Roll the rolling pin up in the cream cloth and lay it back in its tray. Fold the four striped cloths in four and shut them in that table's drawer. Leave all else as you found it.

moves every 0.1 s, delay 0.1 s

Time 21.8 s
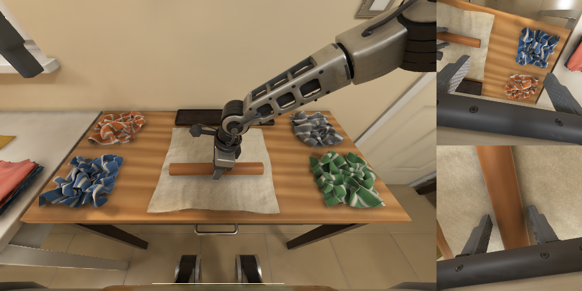C550 R498609317478598500499500600054e565510305 L432521295500600500400500500110e388481239 E500550

R501495500
R501490499500500500503
R502485499
R503482500
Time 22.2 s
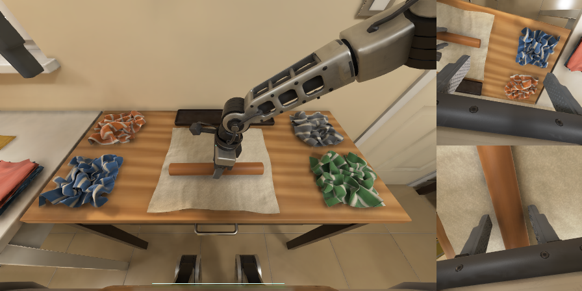C550 R498606316478598500499500600057e566509305 L432521295500600500400500500110e388481239 E500550

R504483501
R505487499
R507492497499500499500
R510496494499500498497
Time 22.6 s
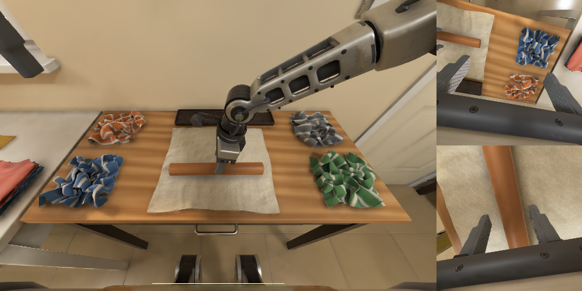C550 R500599316478598500499500600057e570505303 L432521295500600500400500500110e388481239 E500550

R515498489500500497500
R519498485500500495495
R522499481500500494500
R524499478500500493500e512494494
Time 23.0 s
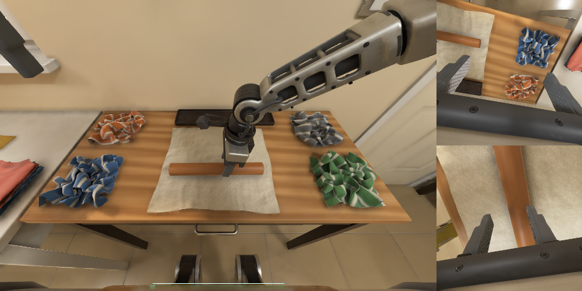C550 R506598312483599499499500600051e573502301 L432521295500600500400500500110e388481239 E500550

R525499477500500493500e513496494
R524499477500500493496e512497495
R522500478500500494500e509496495
R519500480500500495500e509499496
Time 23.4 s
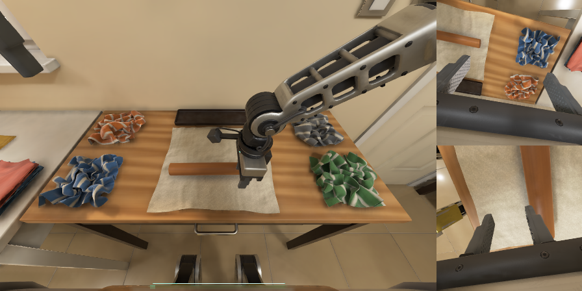C550 R517597302493600500499500600047e578499298 L431521295500600500400500500110e388481239 E500550

R514500484500500496500e507501498
R509500488499500497496
R505501492
R503503494
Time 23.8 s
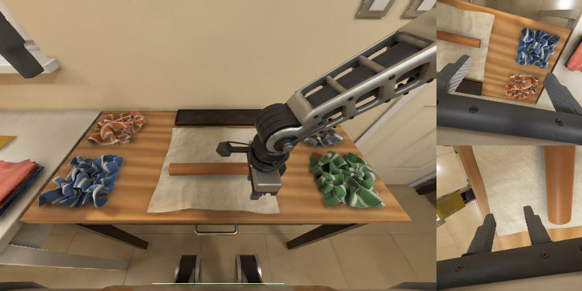C550 R523597295499600500499500600043e581499297 L432521295500600500400500500110e388481239 E500550

R502506495
R501508495500500500495e501510504
R501509496e503513504
R501510497e503514504
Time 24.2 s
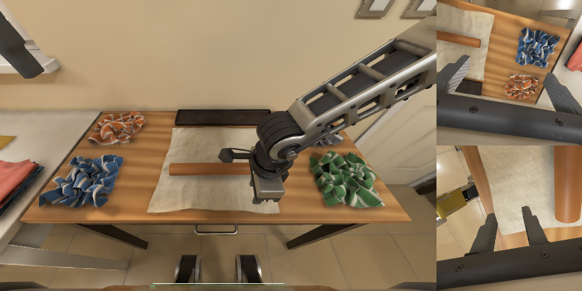C550 R524600292500600500499500600038e582501298 L432521295500600500400500500110e388481239 E500550

R500510497e502514504
R500509497500500500496e502513504
R501508498e501510503
R501506499e500506502
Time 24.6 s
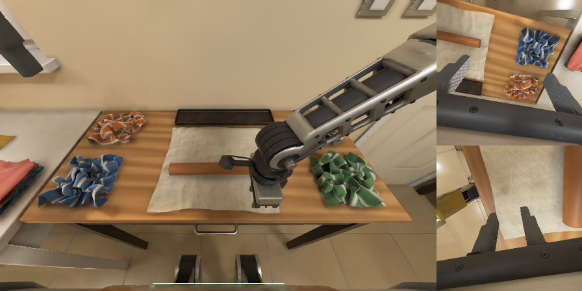C550 R525604291500600500499500600034e583507300 L432521295500600500400500500110e388481239 E500550

hold
hold
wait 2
L498501500500498500500
L495502500500495499500
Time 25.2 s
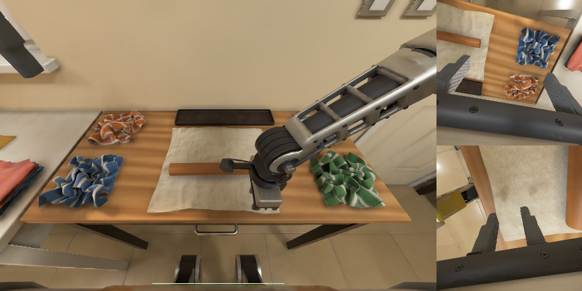C550 R525605290500600500499500600034e583508300 L432521295500600500400500500110e388481239 E500550

L491504500501492499500
L487507501501490499500
L484509501501487498500
L482511500500484497500e490513490
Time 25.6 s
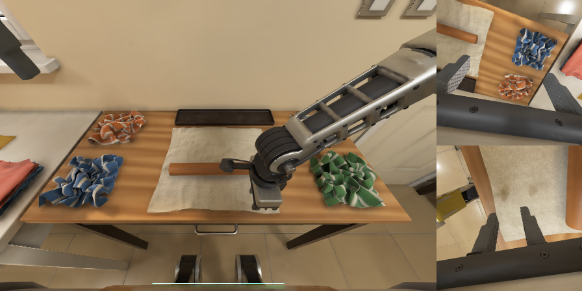C550 R525605290500600500499500600034e583508300 L428523295501600501401502489110e386483238 E500550

L481515499500482497500e490514489
L481518499500480496500e488519490
L481521499499478496500e486523491
L482525499498477495500e487525492
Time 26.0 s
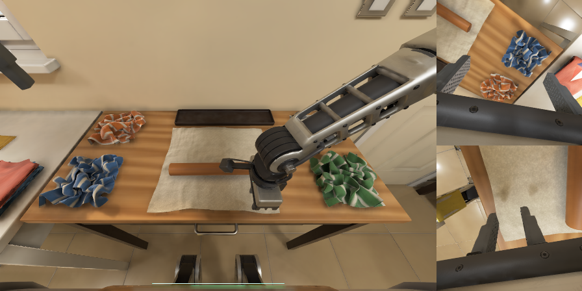C550 R525605290500600500499500600034e583508300 L420530295507600502408507462110e381491233 E500550

L485528499497477495500e487528494
L489532500497477495500
L494535501496477494500
L499536501495478494500e489536502
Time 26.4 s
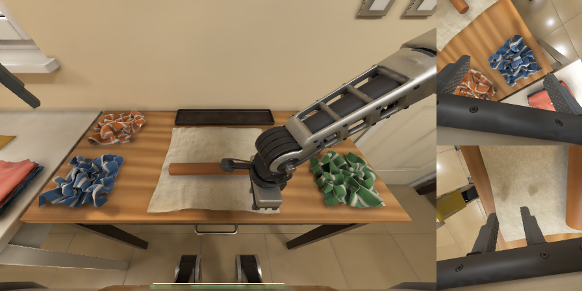C550 R525605290500600500499500600034e583508300 L413542295514599502428512432110e375504230 E500550

L506538502493479495500e490538508
L513538503493481495500e493536512
L519537503493482496500e495535515
L524536504493484497500e498534520
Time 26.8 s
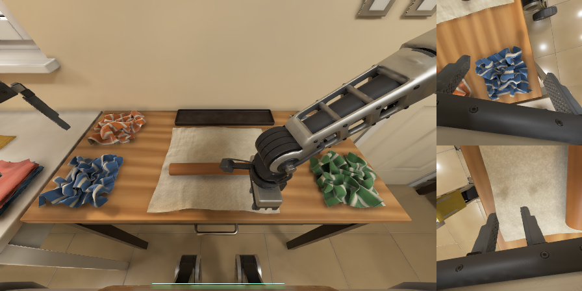C550 R525605290500600500499500600034e583508300 L416559296523597498454509412110e371520234 E500550

L530534504493486498500e500533525
L534531503493488499500e503530527
L536527503494489500500e507524531
L538524501495491502500e508519532
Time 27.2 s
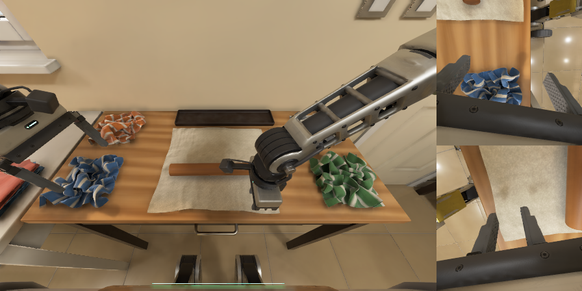C550 R525606290500600500499500600034e583508300 L429574297527596493475500403110e371535244 E500550

L538521499496492503500e511516533
L536519498497493504500e513512533
L534517496498495505500e514508533
L531514495499496506500e515503533
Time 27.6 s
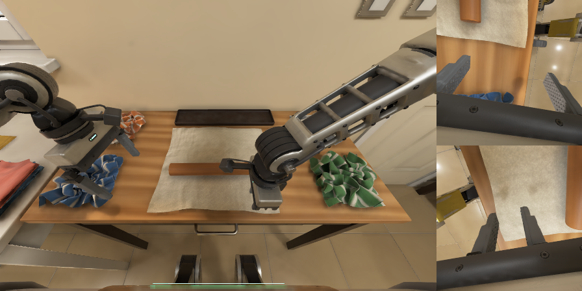C550 R525606290500600500499500600034e583508300 L447585297522597490488493401110e377543263 E500550

L528512495500496506500e515499531
L524511494501496506500e515497528
L519510493502496506500e516494525
L516508494503497506500e516494523
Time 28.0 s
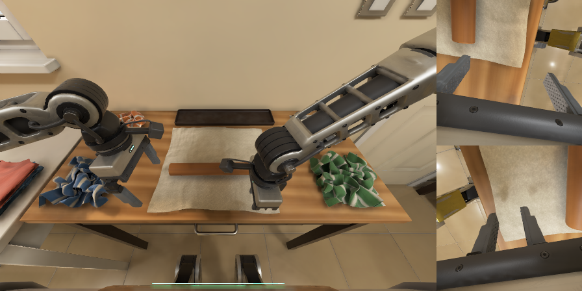C550 R525605290500600500499500600034e583508300 L458589295515599491494492400110e383542273 E500550

L513507495503498506500e514492521
L509507495502498505500e513492517
L507506496503498504500e510493513
L505504497503498504500e511494512
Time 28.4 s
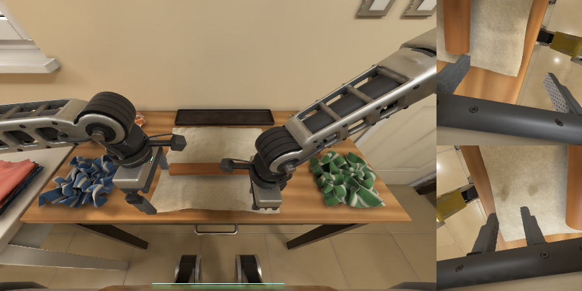C550 R525605290500600500499500600034e583508300 L463593292506600496498496400110e389539282 E500550

L503503497502499503500e509494509
L502502498501499502500
L501502499501500501500
L500501500501500501500
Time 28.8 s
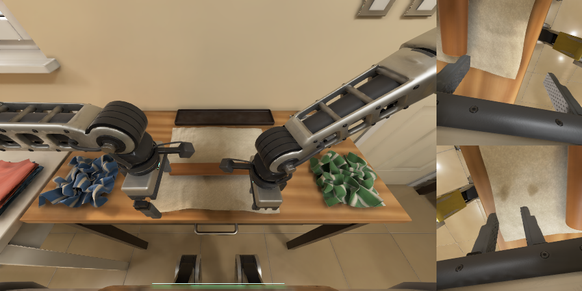C550 R525605290500600500499500600034e583508300 L465594291501600499501499400110e393537286 E500550

hold
hold
R500501500 L501504500500500500485
R500503500 L501509500500500500470
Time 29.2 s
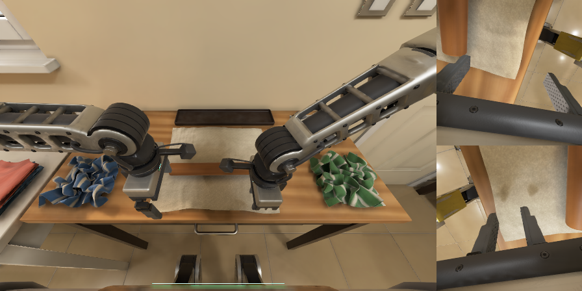C550 R525605290500600500499500600034e583508300 L465595291500600500501500400110e393537287 E500550

R500504499e500506502 L502513500
R500504499e502509501 L502515501500500500484
R500505500e501508501 L503516501
R500505500e500506501 L503517500500500500485
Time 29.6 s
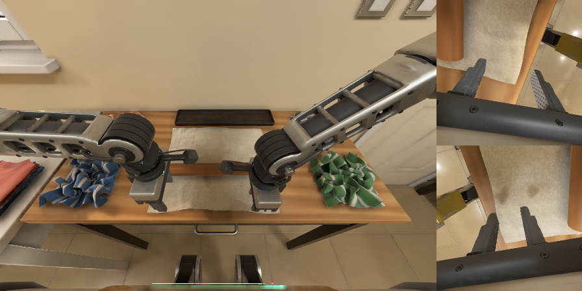C550 R525607290500600500499500600034e583510300 L466600291500600500501500400064e394540287 E500550

R500504500 L502516500
R500504500 L502515500500500500485
R500504500 L502512501
R500503499 L501510501e502501501
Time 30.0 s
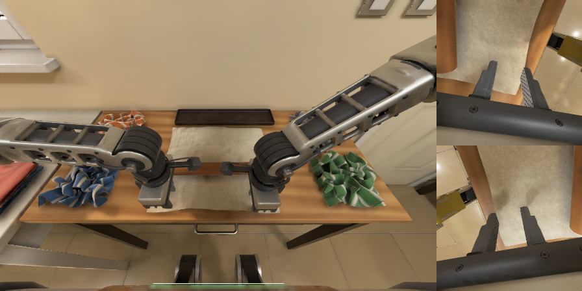C550 R525609290500600500499500600034e583512301 L467607292500600500501500400034e396544288 E500550

L501505500
hold
L500500500
hold
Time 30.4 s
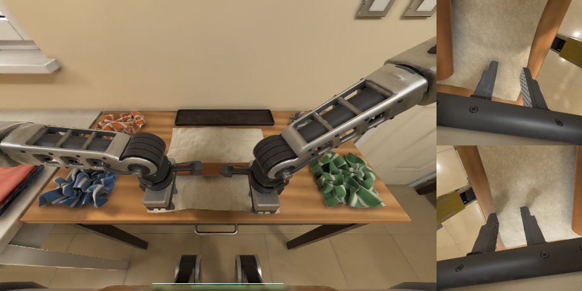C550 R525610290500600500499500600034e583513301 L467610292500600500501500400034e396544288 E500550

R500500500
R500501500 L500501500
R500503500 L500502500
R500503500 L500503500
R500503501 L500503500
R500503501
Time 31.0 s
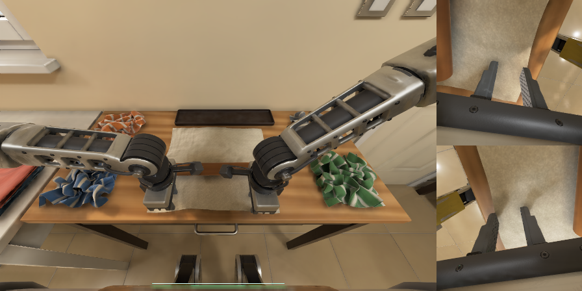C550 R525611290500600500499500600034e582514302 L467611292500600500501500400034e396545288 E500550

R500503500 L500501500
R500503500 L500501500
R500503500
R500503500 L500501500
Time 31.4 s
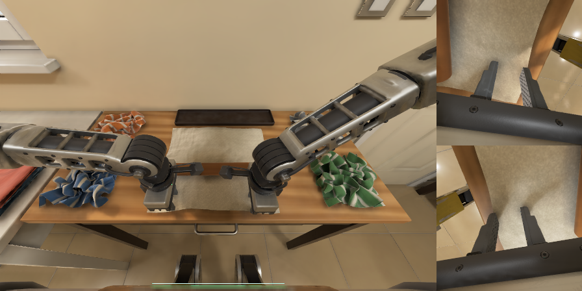C550 R525612290500600500499500600034e582515302 L467611292500600500501500400034e396545288 E500550

R500503500
R500503500 L500501500
R500502500 L500501500
R500503500 L500501500
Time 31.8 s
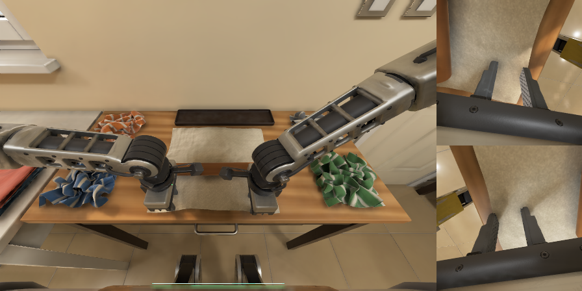C550 R525613290500600500499500600034e582516302 L467612292500600500501500400034e396545288 E500550

L500501500
hold
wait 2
L500501500
R500502500
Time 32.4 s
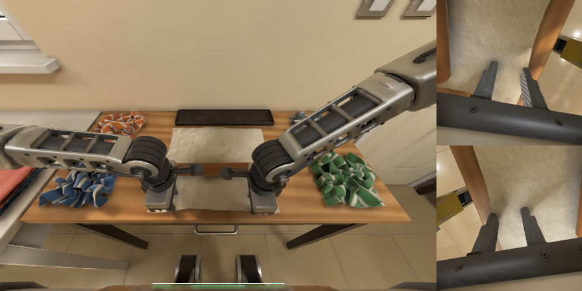C550 R525613290500600500499500600034e582516302 L467612292500600500501500400034e396545288 E500550

L500501500
L500501500
L500501500
L500502500
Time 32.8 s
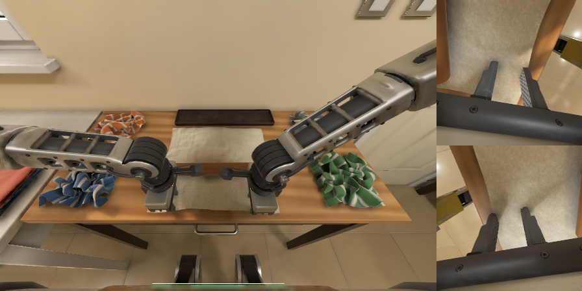C550 R525613290500600500499500600034e582516302 L467613292500600500501500400034e396546288 E500550

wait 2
L500501501
L500502501
R500502500500500500496 L500502500500500500496
R500502501 L500502501
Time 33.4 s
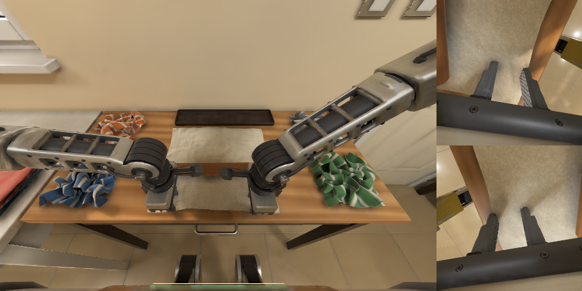C550 R525613290500600500499500600032e582516302 L467613292500600500501500400033e396546288 E500550

R500502502500500500495 L500502502500500500495
L500502503
R500502502500500500495 L500502503500500500496
R500502503 L499502503
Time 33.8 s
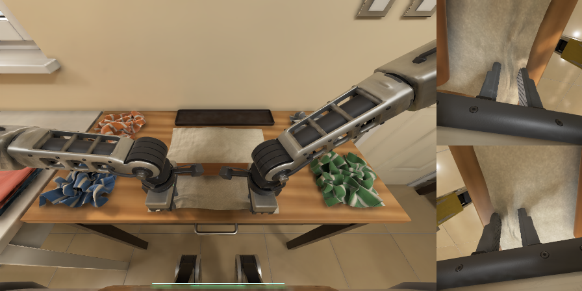C550 R525613291500600500499500600026e582516302 L468613292500600500501500400026e396546288 E500550

R501503503500500500496 L499502503500500500495
R501502503 L500502503
R501502503500500499495 L500502503501500500495
R501503503 L500502504
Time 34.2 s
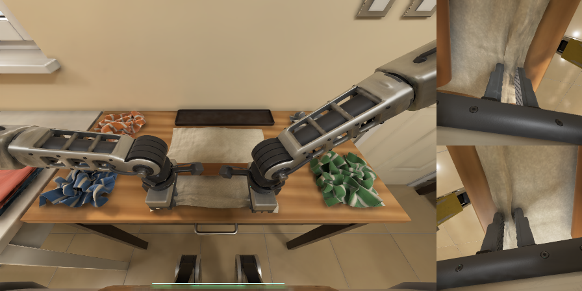C550 R525613291500600499499501600017e582516302 L468613293500600499501499400018e397546288 E500550

R500503503501500500497 L499502503500500500496
R501503503 L499502503
R501502503500500500497 L500502503500500500497
L500502503
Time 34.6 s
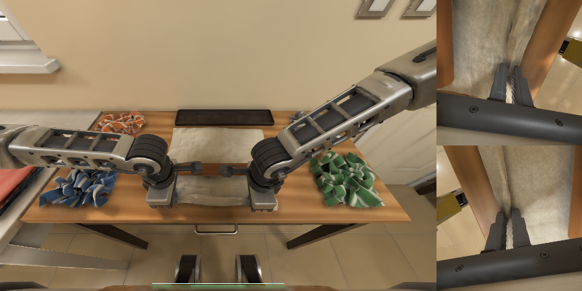C550 R525613292500600500499500600010e582516302 L467613294500600500500500400009e396546288 E500550

R500503503 L500502503
R501503503 L499503503
R501502503 L499503503
hold
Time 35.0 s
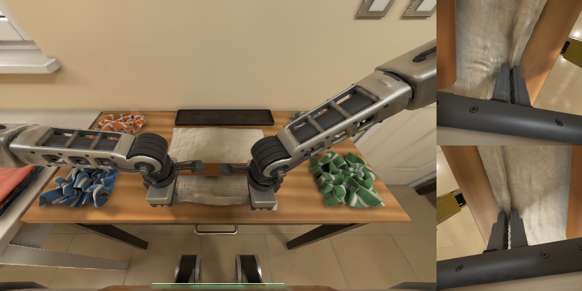C550 R525613293500600500499500600006e582516302 L468613295500600500500500400004e397546288 E500550

hold
R500503501
L500502502
hold
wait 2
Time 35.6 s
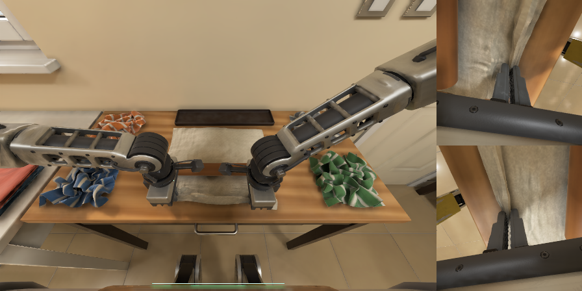C550 R525613293500600500499500600006e582515302 L468613295500600500500500400004e397546289 E500550

R501500501e503503499 L499499501
R501496502e506503498 L498496501501499500500
R501491503500500500495e511504496 L498491502500499500500
R501487505499500500500 L499486504
R500484508498500500500 L500484506498500500500
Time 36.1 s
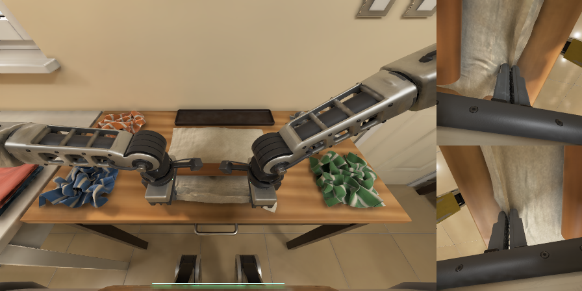C550 R525611294500600500499500600004e585516301 L467611295500600500501500400003e396544288 E500550

R500482512498500500500 L500483508
R500484514498500500500 L500483509497500500500
R500485515497500500500 L500485510496500500500
R500488513496500500500 L500488511496500500500
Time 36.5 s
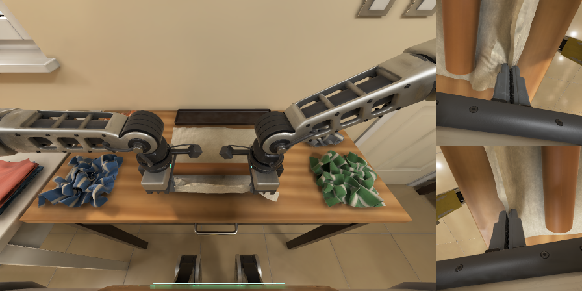C550 R525603299500600497499503600002e588513299 L467603299500600497501497400003e396540289 E500550

R500489513495500500500 L500490512496500500500
R500491514494500500500 L500490513494500500500
R500492514493500500500 L500491514493500500500
R500494513493500500500 L500494514493500500500
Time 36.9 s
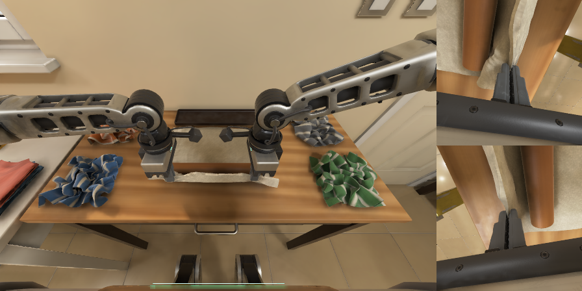C550 R525598306500599488499512599002e589512298 L467598305500599488501488401003e398538291 E500550

R500496513493500500500 L499496514493500500500
R500499513493500500500 L500498514493500500500
R500500514493500499500 L500500514493500500500
R500501513493500499500 L500501513493500500500
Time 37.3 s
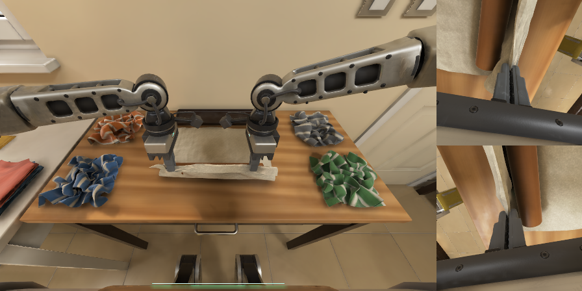C550 R525596311500598478499522598002e587514300 L467596310500598478501478402003e401538293 E500550

R499501513493500500500 L499501512494500500500
R500501513494500500500 L500502512494500500500
R500502512495500500500 L500502512495500500500
R500502511496500500500 L500502512496500500500
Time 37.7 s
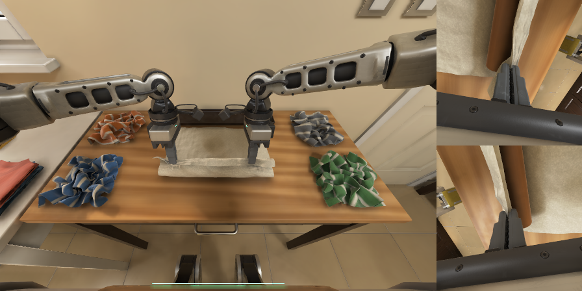C550 R525597317500595468500532595002e584518302 L467596316500595468501468405003e405538296 E500550

R500502511496500500500 L499502511496500500495
R500502512497500500500 L499502511496500500500
R500503512497500500500 L500502512497500500500
R500503511497500500500 L500503511498500500500
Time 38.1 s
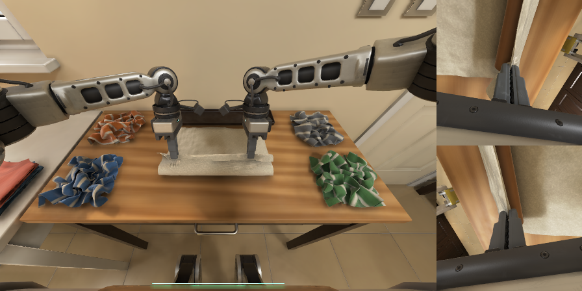C550 R525598322500592462499538592002e579522304 L467597322501592462501462408002e410540299 E500550

R500503510497500500500 L500503510498500500500
R500503509 L500503510498500500500
R500502509498500500500 L499503509498500500500
R500502507 L499502507498500500500
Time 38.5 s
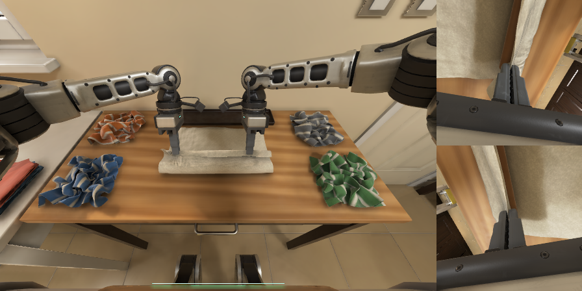C550 R525599327500591458499542591002e575525305 L467599326501591459501459409002e414540301 E500550

R500502505499500500500 L500501505
L500501503
R500500501
hold
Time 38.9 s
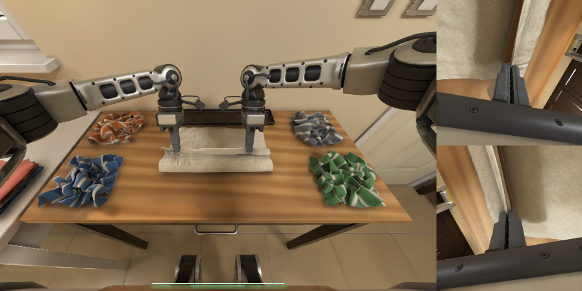C550 R525599329500590457499543590002e574525306 L467599328501590457501457410002e415541301 E500550

hold
L500500500499500500500
hold
hold
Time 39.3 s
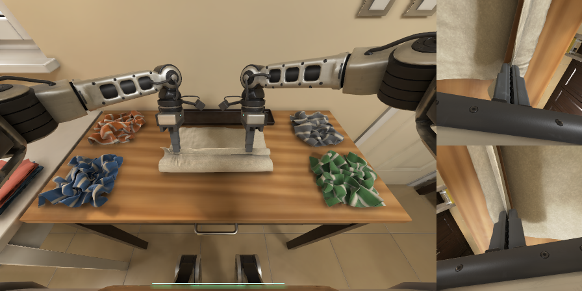C550 R525599329500590457499543590002e574525306 L467599328501590457501457410002e415541301 E500550

hold
hold
R500500500500500500510 L500500500500500500510
R500500500500500500506 L500500500500500500507
hold
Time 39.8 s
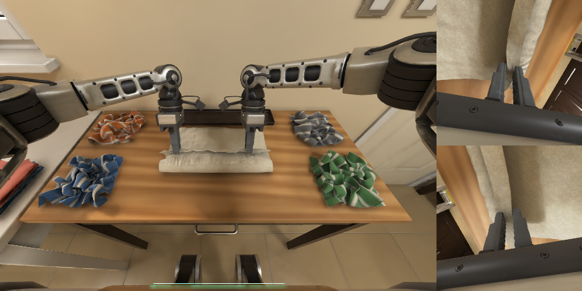C550 R525599329500590457499543590012e574525306 L467599328501590457501457410010e415541301 E500550

hold
hold
hold
hold
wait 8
